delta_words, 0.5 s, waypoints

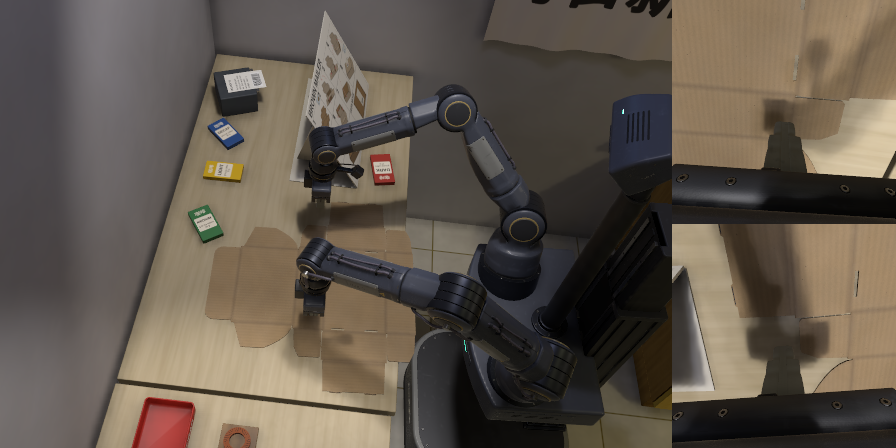R 41 1411 1075, 0 100 0, -4 0 -100, 0. L 29 1411 758, 0 100 0, -3 0 -100, 0. Base. Camera 1485, 5 81 58, 100 -6 0

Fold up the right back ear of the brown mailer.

R left 4 down 52 near 7 tipaway 0 open 1 L left 1 down 48 away 55 tipaway 8 B500500500
